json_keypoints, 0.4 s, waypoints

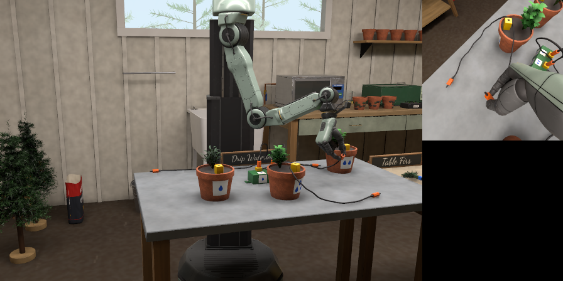R 386 443 132, 6 58 -81, 36 -77 -53, 3, tips 18 41 148, 21 72 150, 8 54 76, -14 52 67. Base. Camera 1984 -127 543, -98 1 -21, 1 100 0
{"arm": {"points": [378.8, 373.1, 229.4, 381.7, 451.6, 138.0, 389.7, 434.1, 126.0], "thumb": [17.6, 41.1, 148.4], "index": [21.2, 72.1, 149.6], "middle": [8.2, 53.7, 75.8], "ring": [-13.5, 52.1, 66.9]}, "base": [0.0, 0.0, 0.000]}

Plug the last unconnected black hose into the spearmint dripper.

{"arm": {"points": [379.9, 369.6, 193.0, 376.9, 447.9, 101.6, 380.4, 432.0, 90.0], "thumb": [20.3, 50.8, 145.6], "index": [22.2, 63.6, 146.9], "middle": [8.2, 53.2, 76.1], "ring": [-13.5, 51.3, 67.3]}, "base": [-0.1, 0.0, 0.000]}
